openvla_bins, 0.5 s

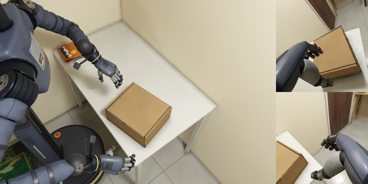R -65 260 945, 29 -10 95, 91 34 -24, 80, tips 15 -1 124, 21 94 125, 3 94 125, -13 95 122, -27 96 107. L -145 -47 1132, 8 62 78, -89 -30 33, 80, tips 15 1 125, 21 -94 125, 4 -94 125, -13 -95 122, -28 -94 107. Base. Camera 1933, 0 -59 -81

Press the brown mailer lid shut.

done
